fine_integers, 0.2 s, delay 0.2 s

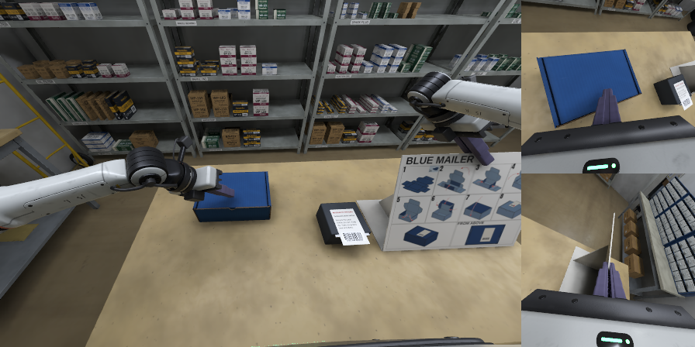R 469 -620 251, -35 -74 -58, -87 2 50, 3. L 494 73 123, 36 -47 -80, -20 -88 43, 0. Base. Camera 151 -5 558, 70 -4 -72, -6 -100 0
46915,-62015,25128,17146,-13751,2702,279,49399,7255,12288,25984,-1490,5574,0,0,0,0

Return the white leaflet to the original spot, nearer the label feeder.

46887,-62003,25226,17158,-13782,2705,3018,49390,7274,12298,25981,-1492,5578,15,4,3,2
